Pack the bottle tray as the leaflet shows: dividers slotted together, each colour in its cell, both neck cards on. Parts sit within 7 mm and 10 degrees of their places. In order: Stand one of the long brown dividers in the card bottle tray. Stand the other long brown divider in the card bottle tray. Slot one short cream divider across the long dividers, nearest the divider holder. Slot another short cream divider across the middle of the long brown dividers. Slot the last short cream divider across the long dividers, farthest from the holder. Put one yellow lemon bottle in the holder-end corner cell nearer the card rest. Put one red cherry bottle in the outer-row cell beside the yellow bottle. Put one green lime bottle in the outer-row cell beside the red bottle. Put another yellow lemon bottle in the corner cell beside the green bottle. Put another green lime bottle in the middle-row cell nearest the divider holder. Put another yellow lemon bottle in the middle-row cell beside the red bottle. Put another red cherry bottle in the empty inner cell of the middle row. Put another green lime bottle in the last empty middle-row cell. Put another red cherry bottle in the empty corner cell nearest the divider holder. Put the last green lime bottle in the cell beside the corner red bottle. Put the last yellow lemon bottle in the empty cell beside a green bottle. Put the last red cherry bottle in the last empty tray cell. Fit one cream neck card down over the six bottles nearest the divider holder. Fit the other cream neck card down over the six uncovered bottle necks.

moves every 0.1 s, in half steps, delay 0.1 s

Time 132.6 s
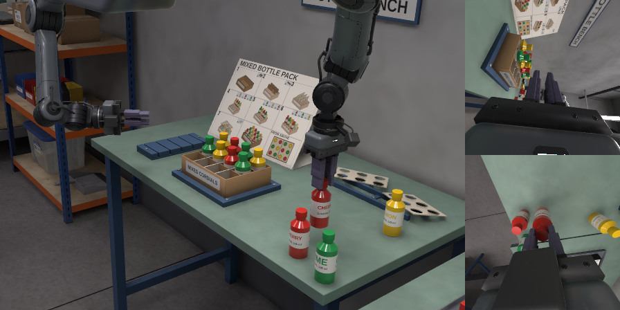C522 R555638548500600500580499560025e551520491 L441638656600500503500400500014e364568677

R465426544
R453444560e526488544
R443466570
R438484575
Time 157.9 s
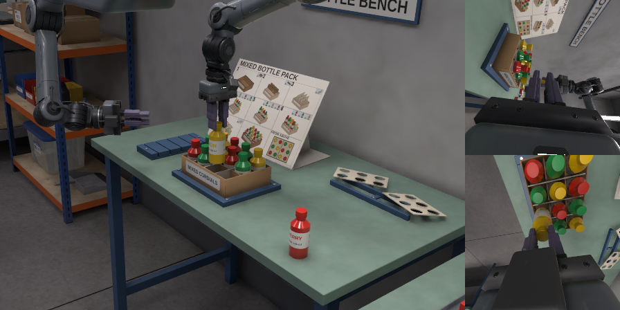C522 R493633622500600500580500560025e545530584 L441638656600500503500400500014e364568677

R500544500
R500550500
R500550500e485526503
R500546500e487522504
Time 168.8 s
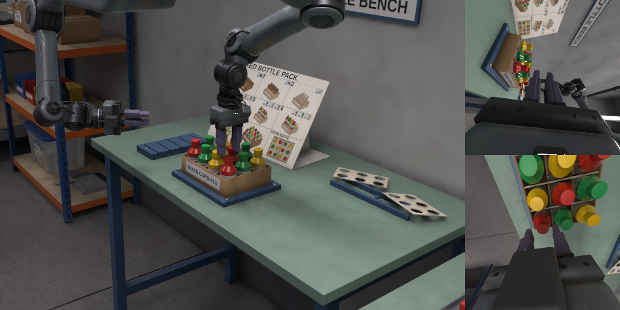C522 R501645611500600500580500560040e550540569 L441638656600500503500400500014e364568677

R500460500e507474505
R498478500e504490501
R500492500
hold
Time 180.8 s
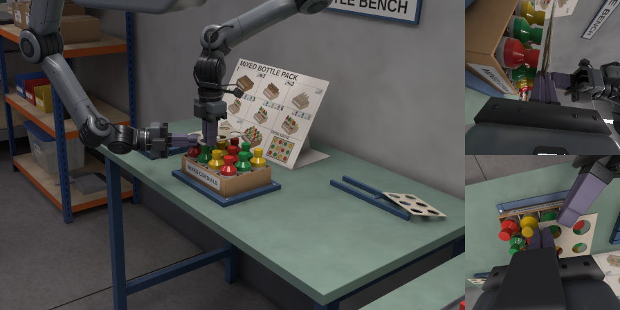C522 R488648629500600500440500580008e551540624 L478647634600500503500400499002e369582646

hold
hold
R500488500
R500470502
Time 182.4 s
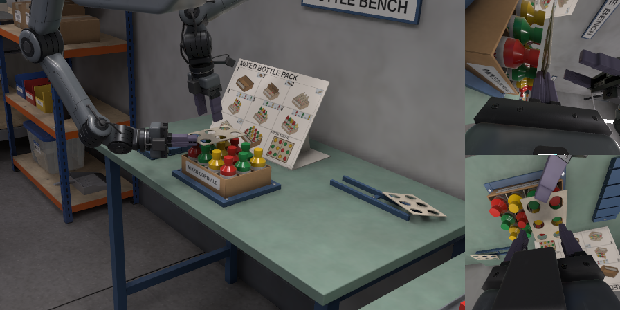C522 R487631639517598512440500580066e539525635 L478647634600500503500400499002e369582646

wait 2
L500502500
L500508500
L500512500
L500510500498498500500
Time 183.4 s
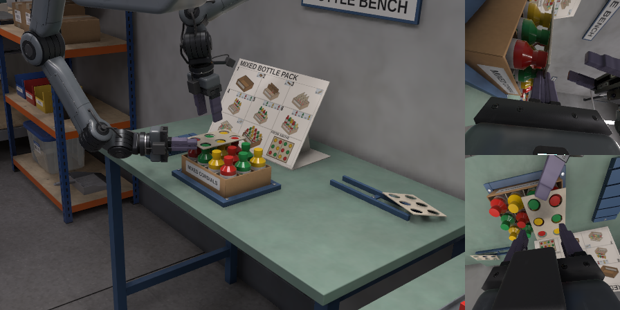C522 R487631640516598512440500580066e539525635 L478650634600500504500400500002e371583643

L500510500
L500512500
L500512500
L500510500
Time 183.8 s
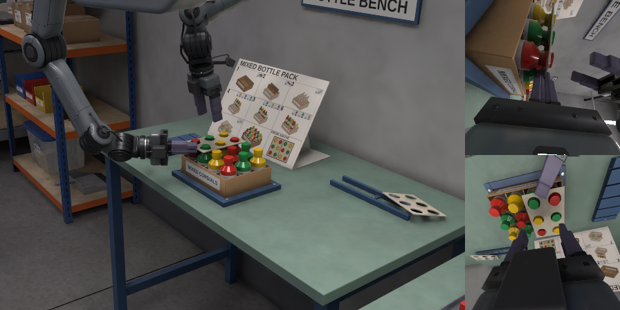C522 R487631640516598512440500580066e539525635 L478653634600500504500400500002e373584641

L500510500
L500512500
L500512500
hold
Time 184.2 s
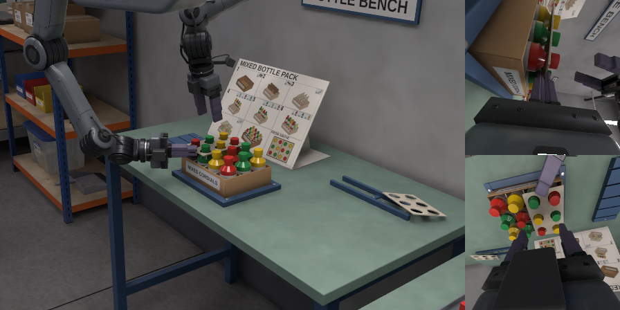C522 R487631640516598512440500580066e539525635 L478655634600500504500400500002e374586640

L500502500
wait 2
L500500500500500500510
L500500500500500500507
hold
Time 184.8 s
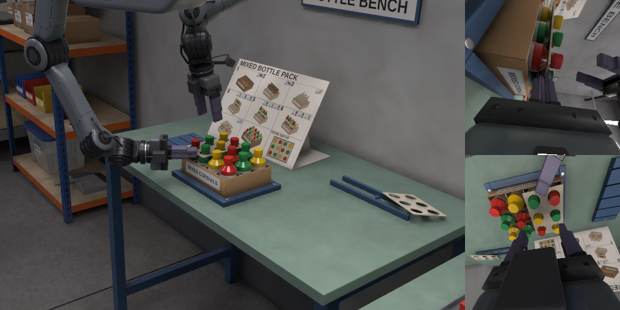C522 R487631640516598512440500580066e539525635 L478656634600500504500400500002e375586639

hold
hold
hold
R500500500500500500460
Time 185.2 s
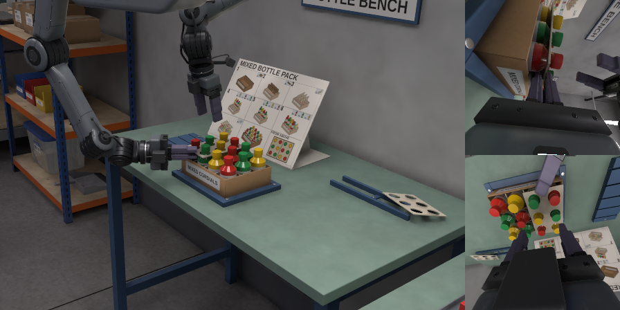C522 R487631640516598512440500580066e539525635 L478656634600500504500400500008e375586639

R516502493500496500460 L485500501
R538506485500490502460 L467498500
R562510476497484504500 L456496493
R578516466495480505462 L458494488500500500507
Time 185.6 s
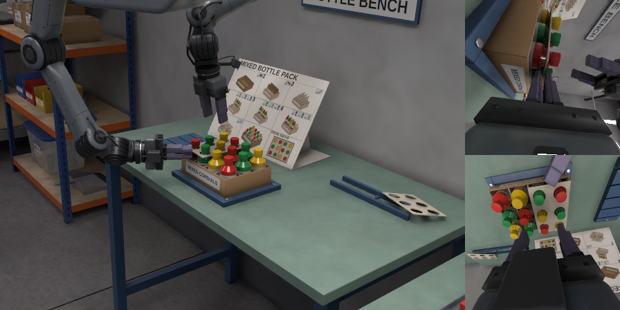C522 R491631638515598513437500578060e543525634 L475656634600500504500400500008e373585639

R587518462495478505500e608500428 L481488470e485494503
R589518463497476505500e618520397 L514480448
R593518461495476505500e613522380 L536472432
R592518459495476505500e599512373 L542470423
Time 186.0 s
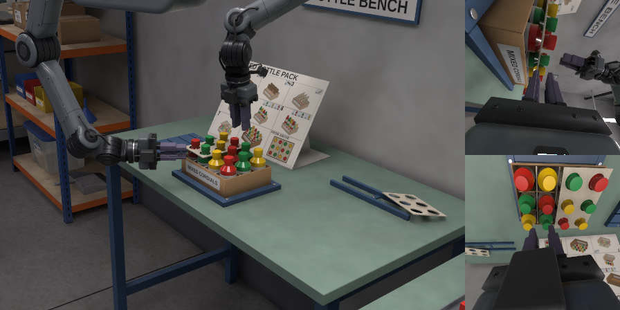C522 R510635630510599512425499566025e566526617 L471653627600500504500400500015e369584639

R589520461497476505500e584508366 L535474436
R591520461497476505500e565502366 L527482454500502500500
R591518463495476505500e550498373 L515490474
R591518465495476505500 L506494489
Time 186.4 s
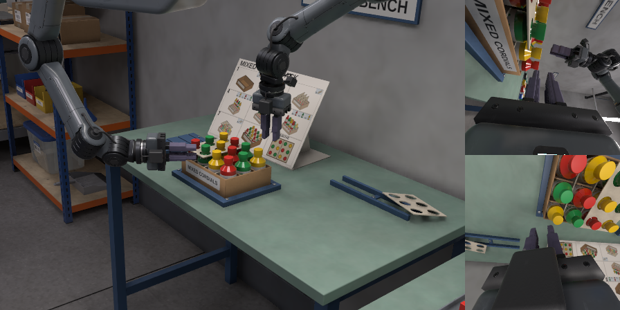C522 R530640621504599509414498552022e584528588 L479648613600500504500400500015e371585637

R589520461497476505500 L501498496
R591518463497476505500e516490407
R589516463497478505500
R589518461495478505500
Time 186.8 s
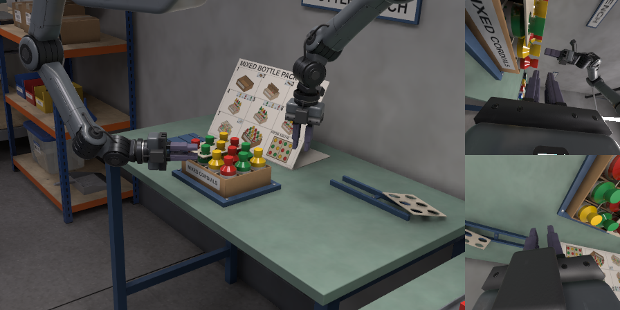C522 R553644612497600506406496534022e590525566 L480647612600500503500400500015e372586636

R591518463495476505500
R591518463497476505500
R589518461497476504500e499500465
R589518461495476503500
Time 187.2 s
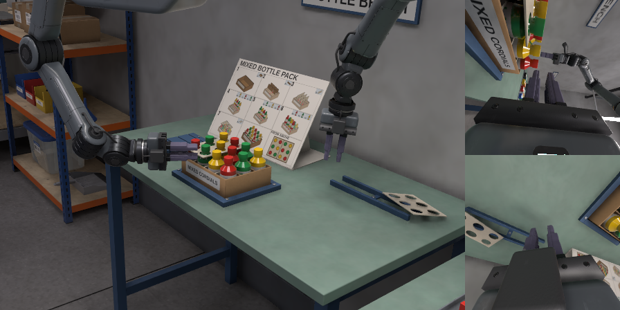C522 R573648603492600502402492516022e591522555 L480647612600500503500400500015e372586636

R589518461495476505500
R591518463497476505500
R591518461495478505500
R589518461495478505500
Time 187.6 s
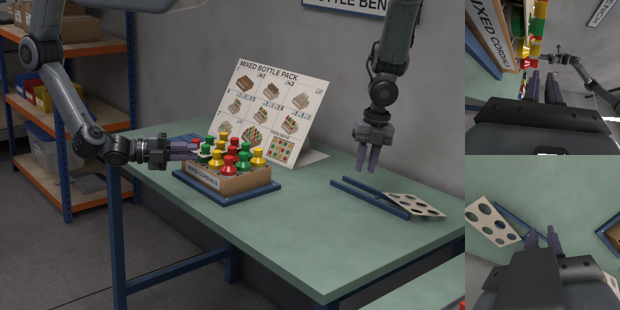C522 R594652594489599497401489499022e591523552 L480647612600500503500400500015e372586636

R589518463497476504500
R591518463495476503500
R581532463495478503500
R565550468497482504500e480564547
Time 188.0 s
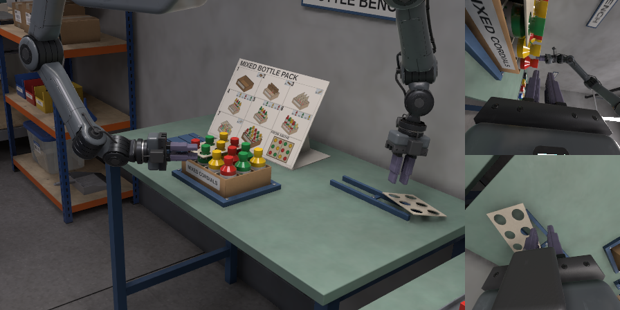C522 R611656587486599492403485483022e590527558 L480647612600500503500400500015e372586636

R538556473498488502500e476570538
R511550484e479556524
R501532494
R500514498
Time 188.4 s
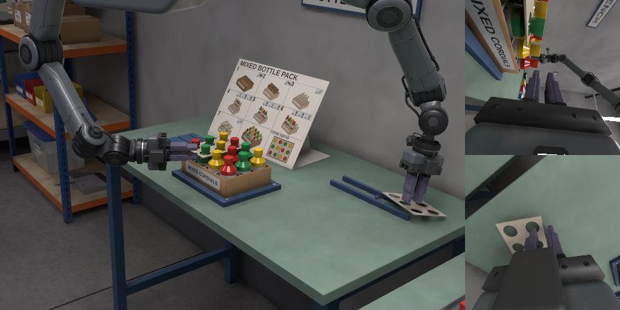C522 R620668581485598489405482474022e586540567 L479647612600500503500400500015e372586636

R502504500
hold
hold
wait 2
R502502500
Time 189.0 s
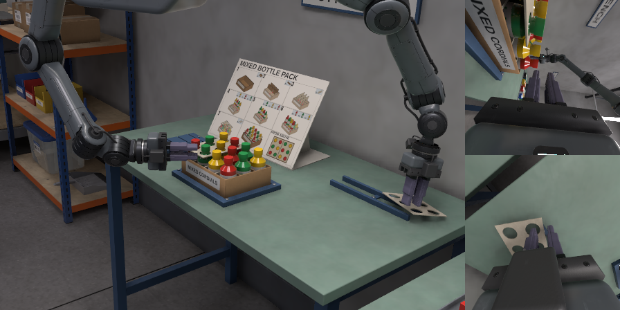C522 R620669581485598489405483475022e585542567 L480647612600500503500400500015e372586636

R500506500500500502500
R498508500
R498510500
R500510498498500500500
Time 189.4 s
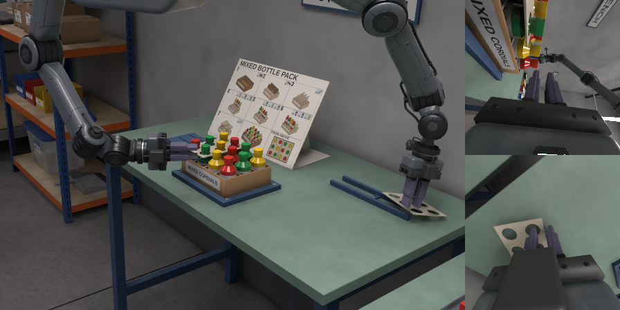C522 R620670581485598489405482475022e584544569 L480647612600500503500400500015e372586636

R500510498
R500510500
R498510500
R498510498500500500485
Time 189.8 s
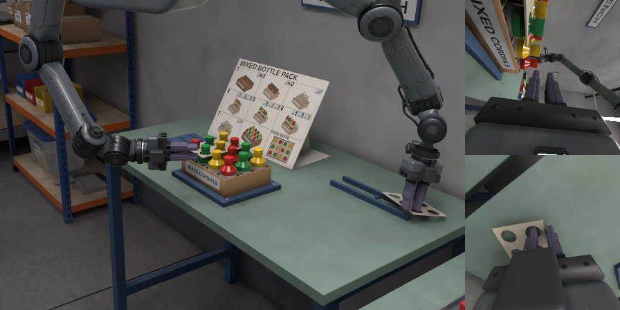C522 R620672581485598488405482475022e582546571 L480647612600500503500400500015e372586636

hold
R500504500
hold
hold
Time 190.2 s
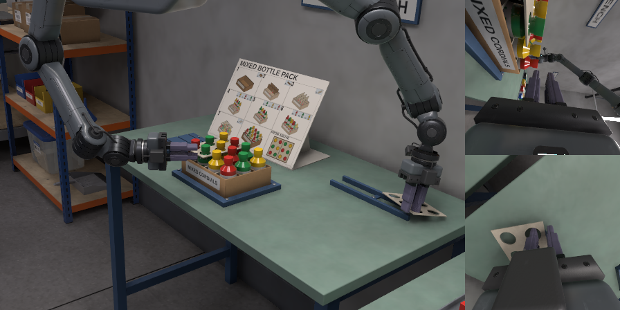C522 R620674580485598488405482475014e581548571 L480647612600500503500400500015e372586636

R500500500500500500497
hold
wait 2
R500474500
R498444500
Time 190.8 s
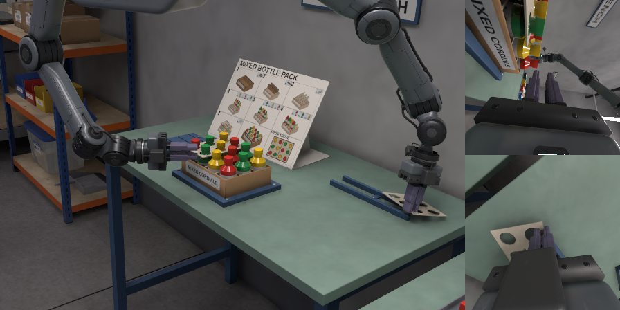C522 R620673580484598488405482475008e581548571 L479647612600500503500400500015e372586636

R500418500
R489406502500502500500
R469408510500506500500
R450420517500510500500 L500500500
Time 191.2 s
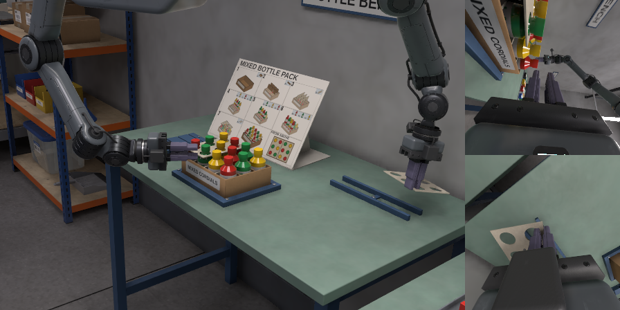C522 R618655581485598488404483476008e589531560 L480647612600500503500400500015e372586636

R428444524500520498500
R412468532501528496500
R404486534499530496500
R400496533498528498500
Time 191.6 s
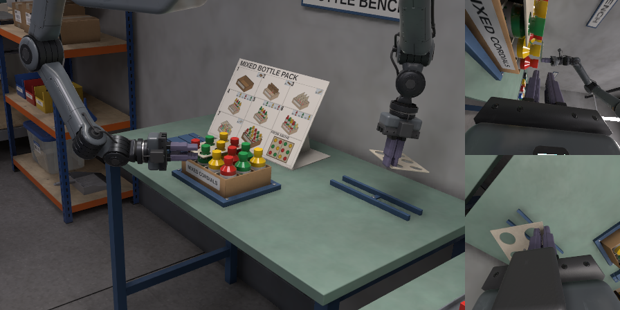C522 R602644587487599491401486492008e591521547 L480647612600500503500400500015e372586636

R400500533500528498500
R402500534501528496500e501502506
R402500534501526496500e501506515
R404498534501526496500e500514520
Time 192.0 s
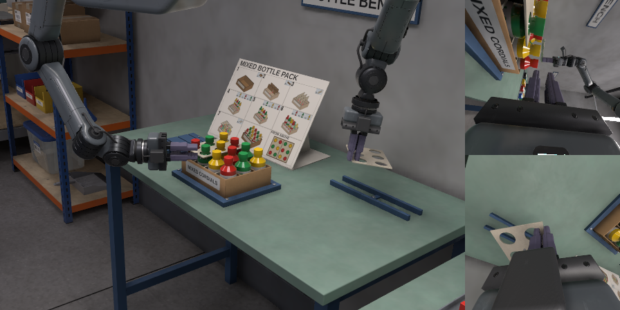C522 R579643594488599494401489513008e591521546 L480647612600500503500400500015e372586636

R402500532501528496500e500516529
R402500534501528496500e500518539
R404500532501528496500
R404500532501526496500
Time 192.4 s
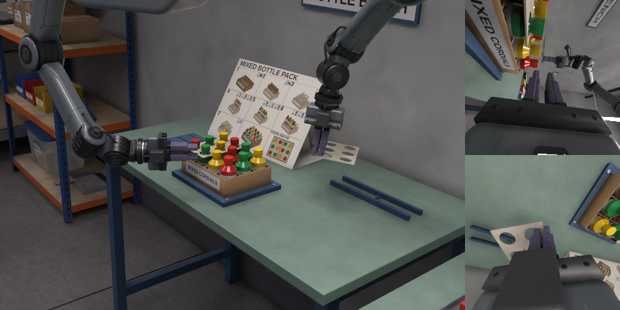C522 R558643602491599497406492533008e591525553 L480647612600500503500400500015e372586636

R402498534501526496500
R402498534499528496500
R404500534501528496500
R404500532501526496500e471540586
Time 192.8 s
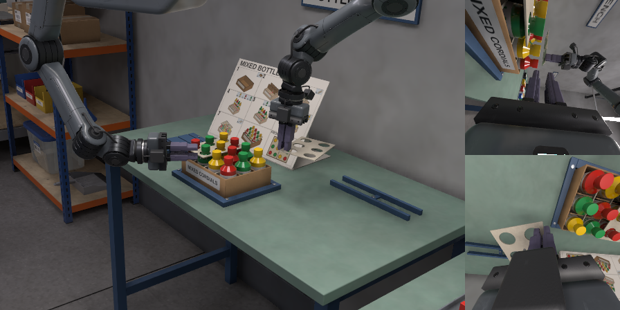C522 R536643609494600499415495552008e588533566 L480647612600500504500400500015e372586636

R404498532499528496500e463540595
R404498534499528496500e451544592
R402500532501528496500e439546592
R404502532501526496500
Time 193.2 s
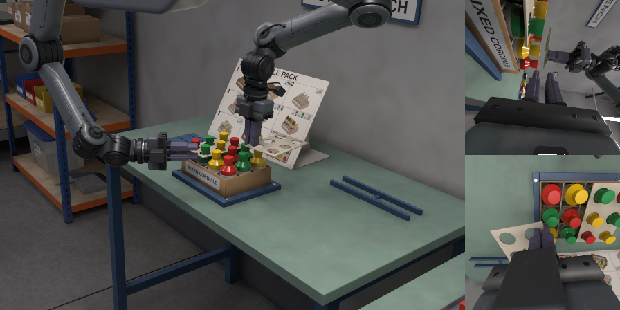C522 R514643617497600500427498569008e580542586 L480647612600500504500400500015e372586636

R408508533501522496500
R414514534501518496500
R431520527498512498500
R455520520
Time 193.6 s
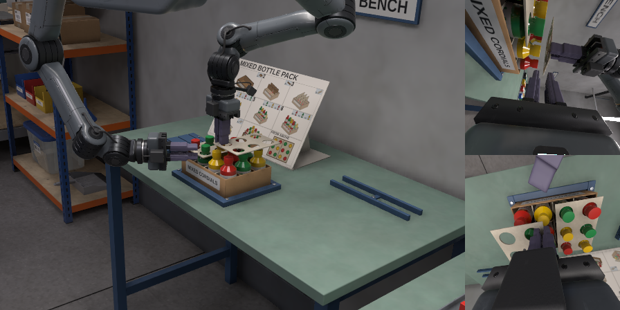C522 R494645624500600500439499579008e564552604 L480647612600500504500400500015e372586636

R480514510
R493506503
hold
R500500500
